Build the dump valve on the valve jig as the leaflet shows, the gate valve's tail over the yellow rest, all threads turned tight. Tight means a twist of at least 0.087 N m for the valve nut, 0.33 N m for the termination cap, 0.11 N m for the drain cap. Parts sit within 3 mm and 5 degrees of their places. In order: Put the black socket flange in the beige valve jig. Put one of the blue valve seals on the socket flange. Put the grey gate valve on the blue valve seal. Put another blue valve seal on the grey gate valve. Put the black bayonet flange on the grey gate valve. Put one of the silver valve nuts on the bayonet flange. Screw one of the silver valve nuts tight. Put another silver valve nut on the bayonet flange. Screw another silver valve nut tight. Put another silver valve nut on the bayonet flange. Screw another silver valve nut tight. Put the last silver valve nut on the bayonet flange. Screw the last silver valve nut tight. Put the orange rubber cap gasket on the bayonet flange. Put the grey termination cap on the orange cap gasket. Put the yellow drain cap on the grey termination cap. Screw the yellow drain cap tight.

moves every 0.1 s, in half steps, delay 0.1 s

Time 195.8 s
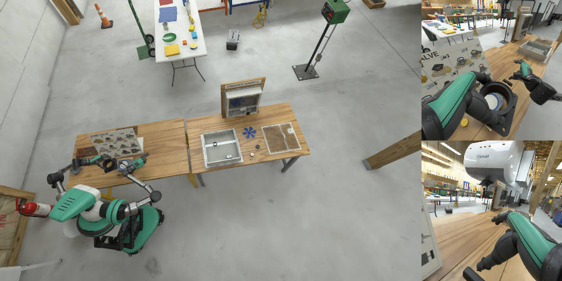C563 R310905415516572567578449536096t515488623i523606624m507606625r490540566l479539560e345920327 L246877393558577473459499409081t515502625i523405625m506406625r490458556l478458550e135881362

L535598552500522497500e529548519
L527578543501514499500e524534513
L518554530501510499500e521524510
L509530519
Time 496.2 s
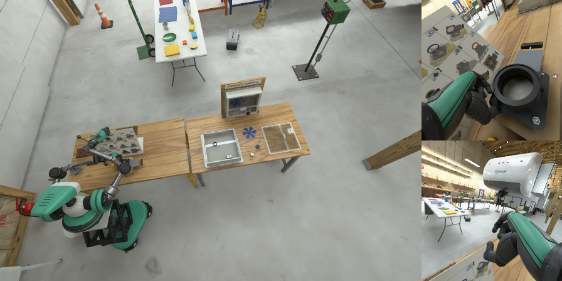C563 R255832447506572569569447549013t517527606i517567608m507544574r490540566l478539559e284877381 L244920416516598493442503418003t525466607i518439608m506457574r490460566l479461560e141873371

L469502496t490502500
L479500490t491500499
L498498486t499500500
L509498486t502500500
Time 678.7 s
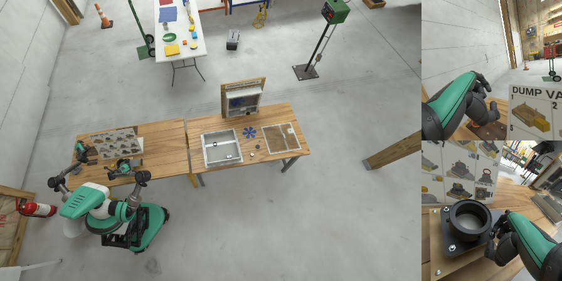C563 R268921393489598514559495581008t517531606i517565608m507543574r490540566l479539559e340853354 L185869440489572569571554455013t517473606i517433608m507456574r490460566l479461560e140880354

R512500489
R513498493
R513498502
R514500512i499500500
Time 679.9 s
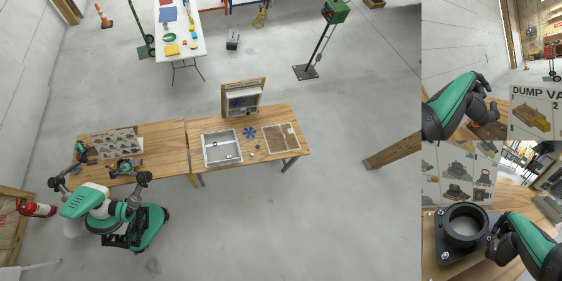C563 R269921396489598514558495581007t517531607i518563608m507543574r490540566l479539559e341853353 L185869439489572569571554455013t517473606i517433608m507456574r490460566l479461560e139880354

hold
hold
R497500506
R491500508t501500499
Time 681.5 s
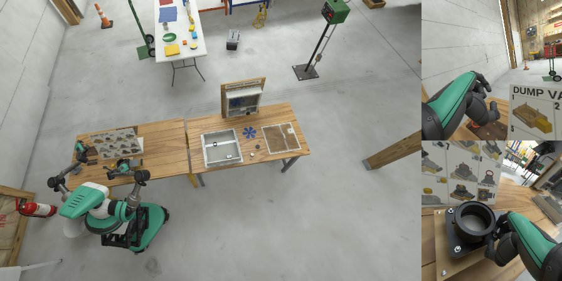C563 R265921394488598514558495582007t517531606i519563608m507543574r490540566l479539559e338853355 L184870440489572568571553455013t517473606i517433608m507456574r490460566l479461560e139880353

Ri499501500
hold
Ri498501500
hold
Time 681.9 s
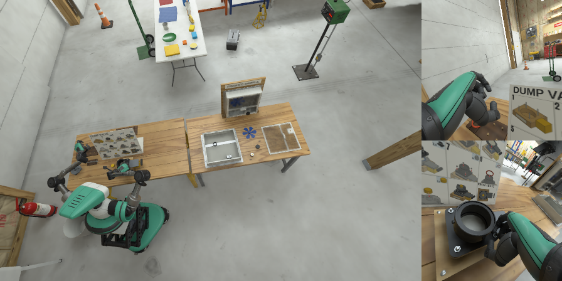C563 R265921394488598514557495582007t517531606i519563608m507543574r490540566l479539559e339853355 L184870440489572568571553455013t517473606i517433608m507456574r490460566l479461560e139880354

hold
Ri498501500
hold
hold
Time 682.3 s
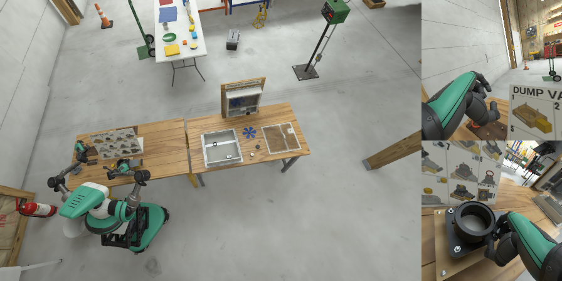C563 R265921394488598514557495582007t517531606i518563608m507543574r490540566l479539559e339853355 L184870440490572568571553455013t517473606i517433608m507456574r490460566l479461560e139880354

R517500486
R522500482
R529500481
R532500481i498500499
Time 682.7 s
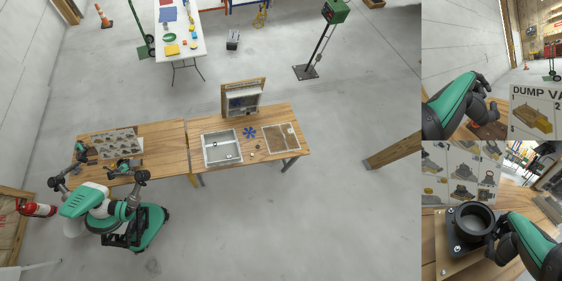C563 R266921394488598514557495582008t517531606i518564608m507543574r490540566l479539559e340853354 L183870440490572568571553454013t517473606i517433608m507456574r490460566l479461560e139880353

R537502487
R541502494e520498486
R532496502i498499499
R512496513i500499500
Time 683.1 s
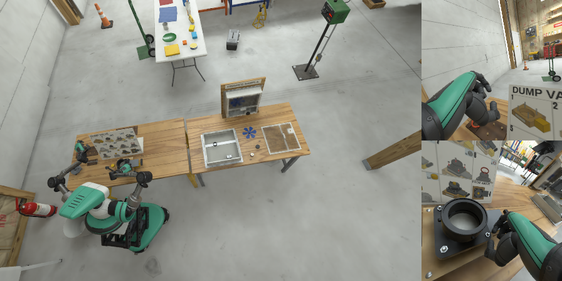C563 R272921393489598514558495581008t517531606i518564608m507543574r490540566l479539559e343853352 L185869439490572569571554454013t517473606i517433608m507456574r490460566l479461560e140880354

R495502515
R487502512
R487500507
R489498505
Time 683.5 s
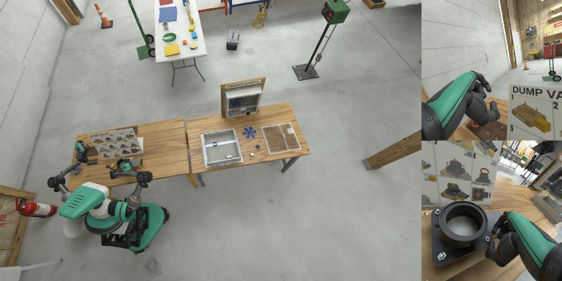C563 R271921395489598514558495581007t514531606i518563608m507543574r490540566l479539559e343853353 L185869440489572569571554455013t517473606i517433608m507456574r490460566l479461560e139880354

R490498507t504499501
Rt505499501
Rt506499501
Rt507499501
Rt508499501
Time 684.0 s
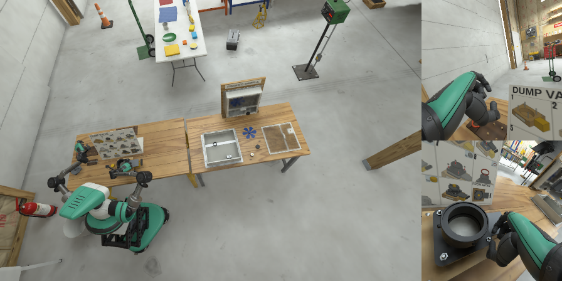C563 R271921396489598514558495581007t513531606i518563608m507543574r490540566l479539559e342853353 L185869439489572569571554455013t517473606i517433608m507456574r490460566l479461560e139880354

R488500508t509499501
R483500514t510499501
R478500515t511499501
R476500515t513499501
R473500509
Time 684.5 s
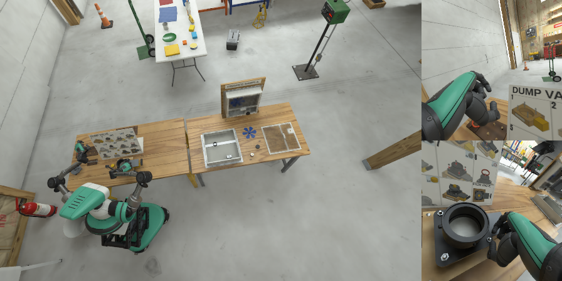C563 R270921396489598514558495581007t511531606i518563608m507543574r490540566l479539559e341853354 L186869439489572569571554455013t517473606i517433608m507456574r490460566l479461560e140880354

R470500503t515499501
R466500496t516498502
R478502488t505499500
R495498486t498500500
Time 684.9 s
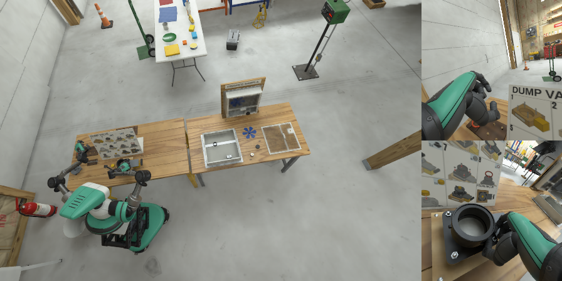C563 R265921395489598514558495581009t522530607i518563608m507543574r490540566l478539559e337853356 L184870440489572568571554455013t517473606i517433608m507456574r490460566l479461560e139880353

R507498490t497501500
R514498492t495501500
R513500493
R512500492e509494492
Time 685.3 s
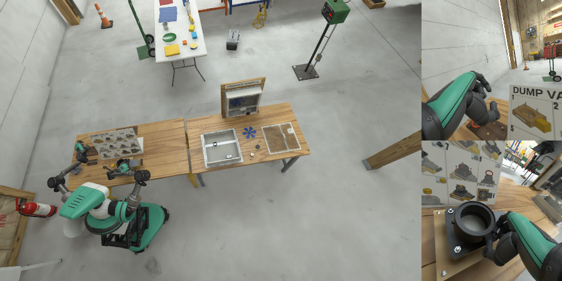C563 R266921394488598514558495581008t520530607i518564608m507543574r490540566l479539559e338853355 L184869440489572569571554455013t517473606i517433608m507456574r490460566l479461560e139880353

hold
hold
R509500492
R510500490
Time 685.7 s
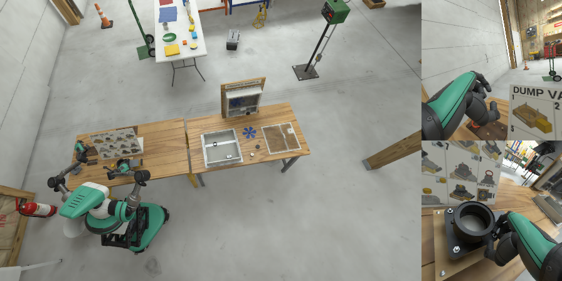C563 R266921394488598514558495582008t518531607i518564608m507543574r490540566l479539559e339852354 L184870440489572568571554455013t517473606i517433608m507456574r490460566l479461560e139880354

R513500488
R519500485i499498499
R524502482
R529502481
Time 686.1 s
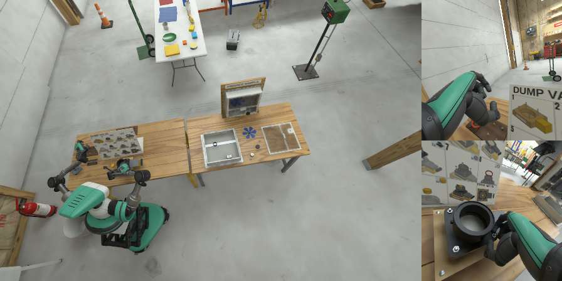C563 R266921394488598514557495582009t518531607i519565609m507543574r490540566l479539559e339852354 L184870440490572568571553455013t517473606i517433608m507456574r490460566l479461560e139880354

R533502488i499497498
R537502495
R524496508i499498499
R508500514i499500500
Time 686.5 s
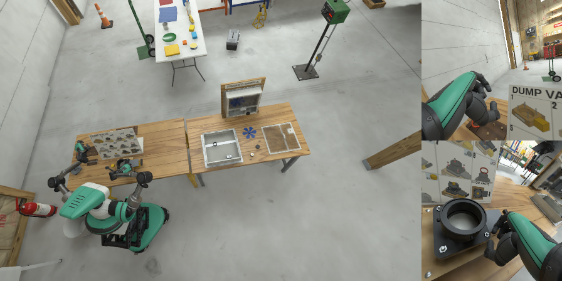C563 R272921393489598514558495581007t518531607i518562607m507543574r490540566l479539559e343853352 L186869439489572569571554454013t517473606i517433608m507456574r490460566l479461560e140880354

R495502515i500501501
R491500511
R490498507
R487498507
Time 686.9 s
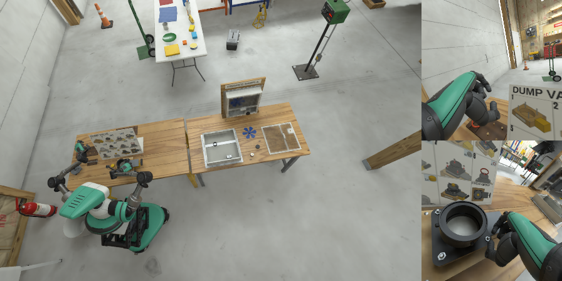C563 R271921395489598514558495581008t515531607i518563608m507543574r490540566l479539559e343854353 L185869439489572569571554455013t517473606i517433608m507456574r490460566l479461560e139880354

R484498510
R483498514
R481498515t507500500
R480500514
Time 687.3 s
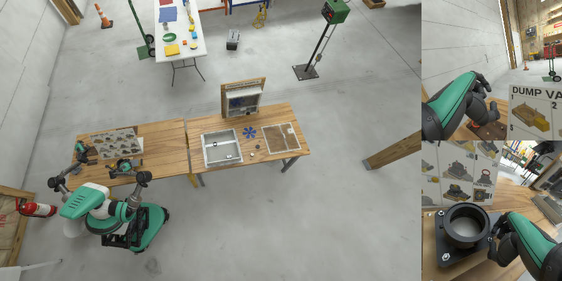C563 R270921396489598514558495581007t510531606i518563608m507543574r490540566l479539559e341854354 L185869439489572569571554455013t517473606i517433608m507456574r490460566l479461560e140880354

R480502505t509500499
R485502493e487492504
R489498483t499500500e487490501
R491496481
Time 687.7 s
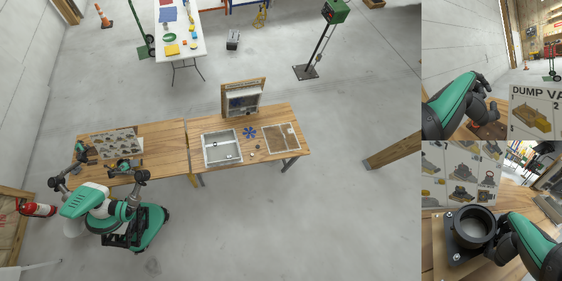C563 R266921397489598514558495581008t519531606i518563608m507543574r490540566l478539559e338853355 L185869440489572568571554455013t517473606i517433608m507456574r490460566l479461560e139880354

R496498484
R507500490t499500500
R513500493
R514500492
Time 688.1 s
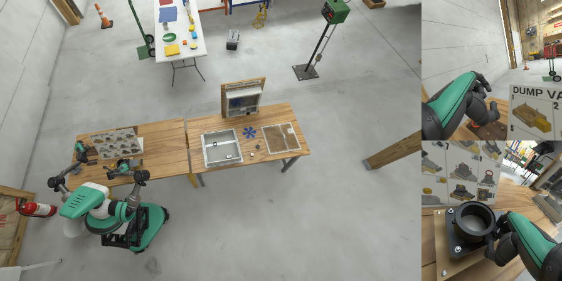C563 R266921394488598514558495581008t518531606i518563608m507543574r490540566l479539559e338853355 L184869440489572568571554455013t517473606i517433608m507456574r490460566l479461560e139880354

R516500488
R517500483i499499499
R522500482
R526500484i499497498
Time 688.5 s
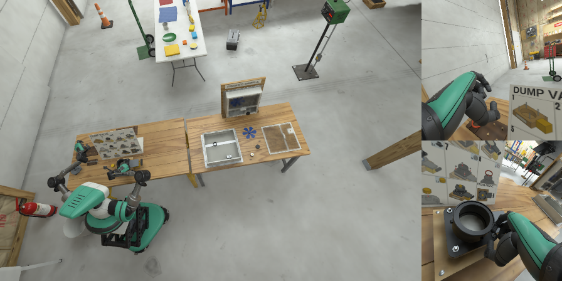C563 R266921394488598514557495582009t518531606i519565609m507543574r490540566l479539559e339853354 L184870440489572568571553455013t517473606i517433608m507456574r490460566l479461560e139880354

R527500491
R515500507501500501500i500498499
R494498517503488497500i500500501
R481496518506476494500i500501500
